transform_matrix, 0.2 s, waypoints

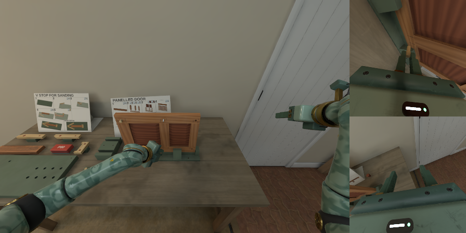R 489 -442 381, 77 -16 -62, -21 -98 0, 62. L 515 76 127, 60 -38 -71, 53 -47 70, 12. Base. Head 0 36. Camera 127 0 646, 81 0 -59, 0 -100 0
right matrix: 0.607 -0.210 0.766 0.489 -0.133 -0.978 -0.163 -0.442 0.783 -0.003 -0.621 0.381; gripper: 0.062
left matrix: 0.602 0.533 0.595 0.515 0.795 -0.469 -0.384 0.076 0.074 0.704 -0.706 0.127; gripper: 0.012
base: 0.000 0.000 0.000
head: 0.000 0.629

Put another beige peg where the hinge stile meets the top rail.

right matrix: 0.607 -0.209 0.767 0.489 -0.133 -0.978 -0.162 -0.442 0.784 -0.003 -0.621 0.381
left matrix: 0.614 0.404 0.679 0.521 0.757 -0.546 -0.359 0.020 0.226 0.734 -0.641 0.131; gripper: 0.000
